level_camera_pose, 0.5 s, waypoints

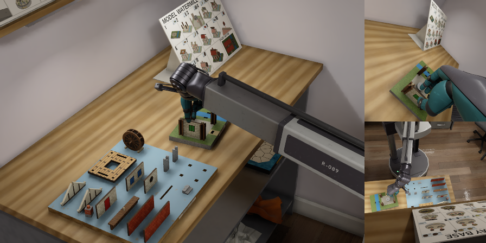R 11 998 1512, -1 100 -3, 29 4 96, 16, tips 15 32 122, 24 63 123, 7 63 123, -9 32 78, -18 32 70. Base. Camera 1954, -1 56 83, 100 2 0
R503749628499600497529504596016t500500500i500500500m500500500r500500500l500500500 B500500500

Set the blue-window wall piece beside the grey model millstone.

R484750603500600498470502596017i500501500m500501500r500499499l500500501
